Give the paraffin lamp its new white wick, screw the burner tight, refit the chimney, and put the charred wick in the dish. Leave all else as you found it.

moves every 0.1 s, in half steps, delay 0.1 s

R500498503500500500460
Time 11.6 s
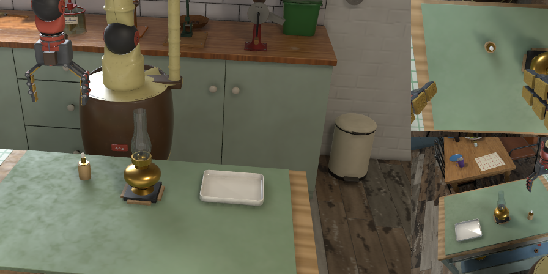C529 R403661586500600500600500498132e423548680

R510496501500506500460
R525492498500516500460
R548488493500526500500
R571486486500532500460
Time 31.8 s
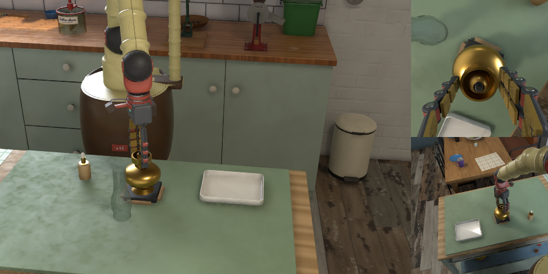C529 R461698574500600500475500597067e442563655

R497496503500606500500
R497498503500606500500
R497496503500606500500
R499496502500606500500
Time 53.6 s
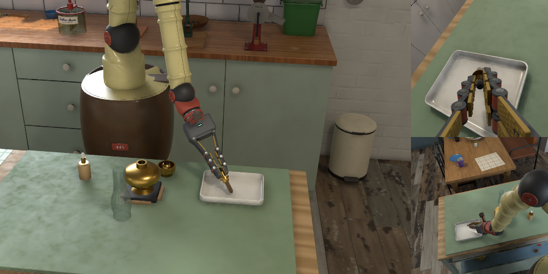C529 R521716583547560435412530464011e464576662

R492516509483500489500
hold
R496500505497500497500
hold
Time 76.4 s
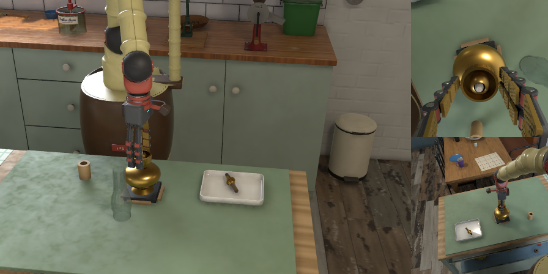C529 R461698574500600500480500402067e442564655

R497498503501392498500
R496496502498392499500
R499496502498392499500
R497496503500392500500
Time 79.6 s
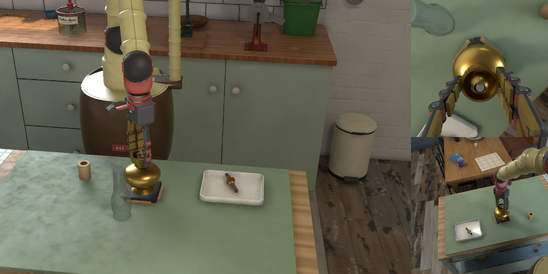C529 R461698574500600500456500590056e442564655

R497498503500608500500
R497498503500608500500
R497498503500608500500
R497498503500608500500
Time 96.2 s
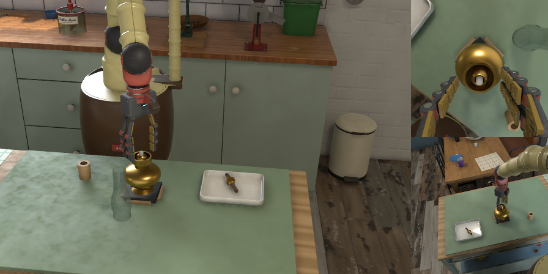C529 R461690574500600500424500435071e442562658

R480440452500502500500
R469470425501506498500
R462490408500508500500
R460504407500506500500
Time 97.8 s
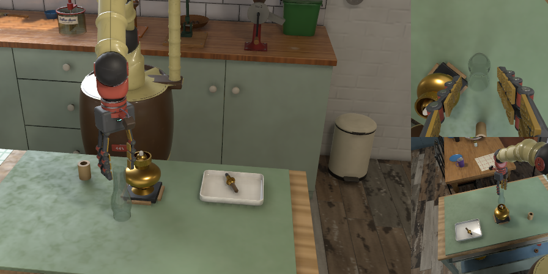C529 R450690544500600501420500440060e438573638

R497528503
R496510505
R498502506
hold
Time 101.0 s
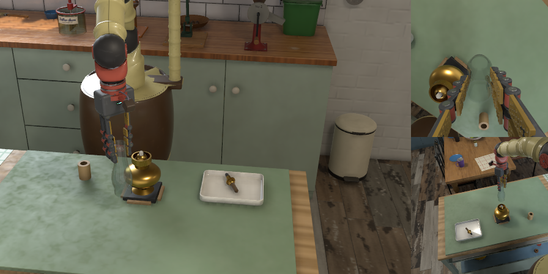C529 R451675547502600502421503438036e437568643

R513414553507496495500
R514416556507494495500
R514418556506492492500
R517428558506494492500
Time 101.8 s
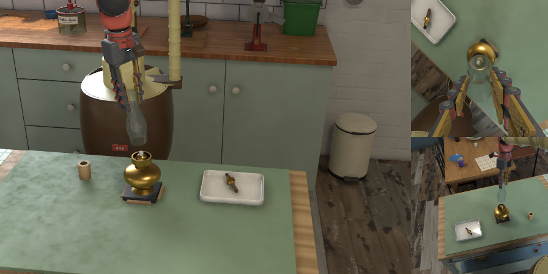C529 R457652570510599510428514432036e436554663

R499562507504498495500
R496550505
R498528506
R495508503
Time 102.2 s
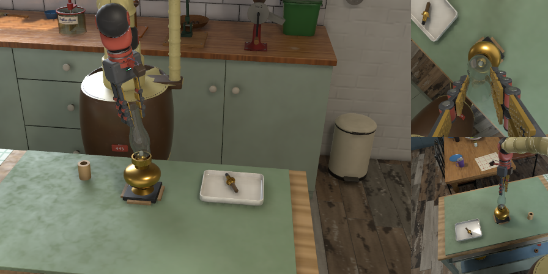C529 R457663570512598513429518432036e436557660

R493500499
R491498495
R491498495
R496500499
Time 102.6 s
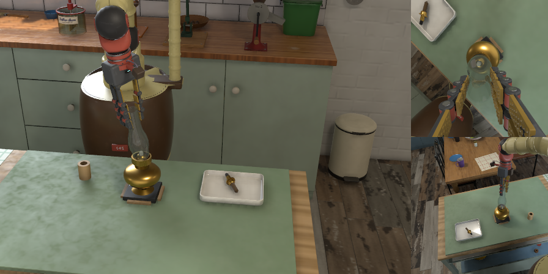C529 R457664570512598512429517432036e436557659

R499502504495500503500
R505502509491500508500
R510498513490500509500
R507498511492500506500
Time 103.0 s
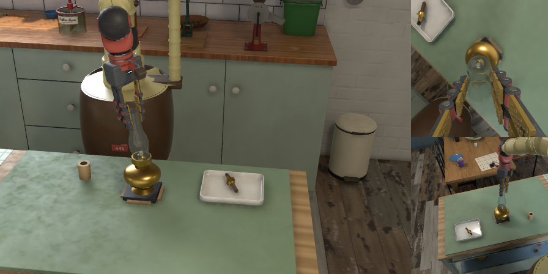C529 R458665571510599509428514432036e436557660

hold
hold
R496498502
hold
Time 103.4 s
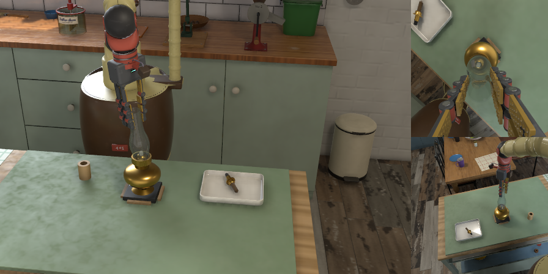C529 R458665571508599507428511431036e437556663

hold
R505500509495500506500
R510504516491500511500
R514506517490500512500
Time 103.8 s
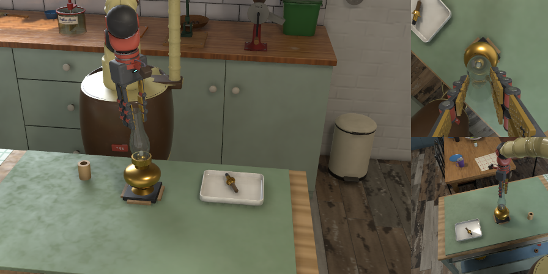C529 R460666573504600504428506431036e438555665

R511506515491500508500
R505504509
hold
hold
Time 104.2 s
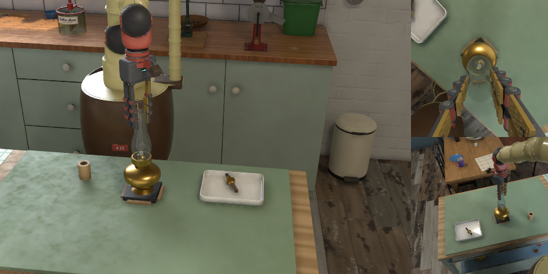C529 R461667574500600499428499431036e439554668

hold
R499502504501500498520
R499502504
hold
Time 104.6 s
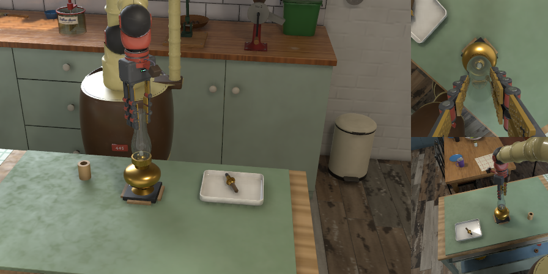C529 R461667574500600499428500431036e439554668

hold
hold
R496494502500500500500
hold
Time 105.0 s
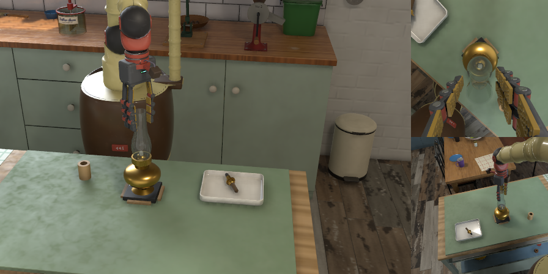C529 R461668574501600500428500431056e439554668

R497496503
R499494504500500500540
R499482502500500500540
R499462502500500500540
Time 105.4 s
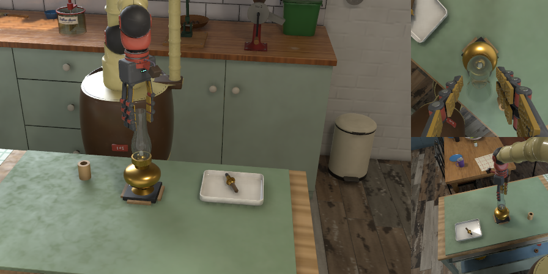C529 R461667574500600500428500431056e439554668

R497434503500500500540
R495414509500500500540
R490410531500500500540
R484420557500500500534
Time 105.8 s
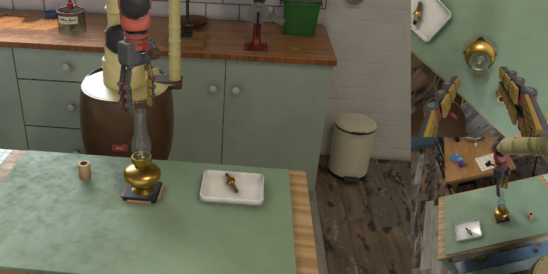C529 R461653575500600500428500431070e438551672

R480440577
R481460583
R483480567
R487490544
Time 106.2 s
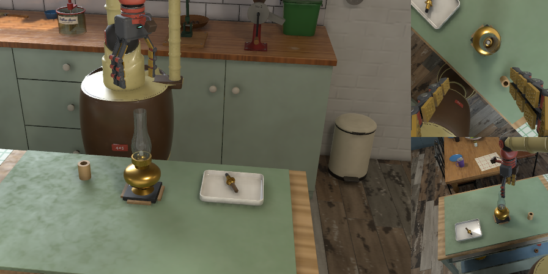C529 R457642591500600499428499431100e435546689

R492496522
R496498507
hold
hold
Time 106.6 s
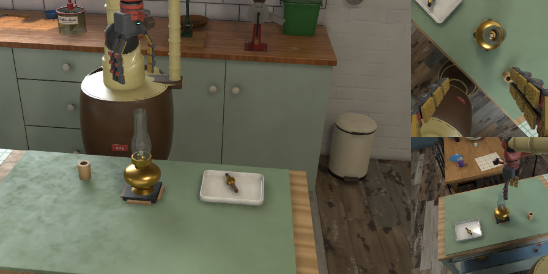C529 R456641595500600500428500431100e433545694

hold
hold
hold
hold
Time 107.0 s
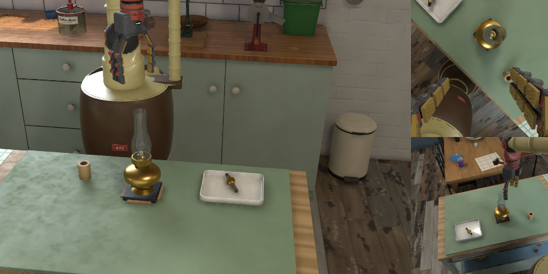C529 R456641595500600500428500431100e433545694

hold
hold
hold
hold
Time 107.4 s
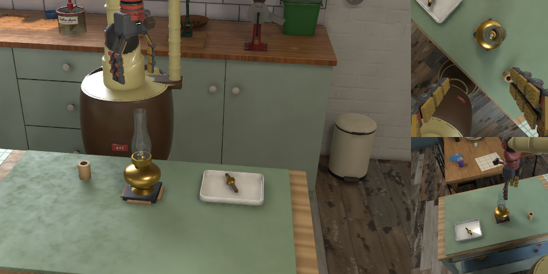C529 R456641595500600500428500431100e433545694

hold
hold
hold
hold
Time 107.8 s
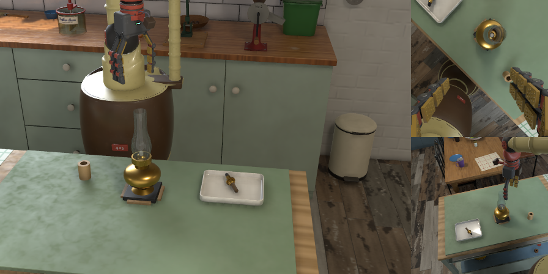C529 R456641595500600500428500431100e433545694

done
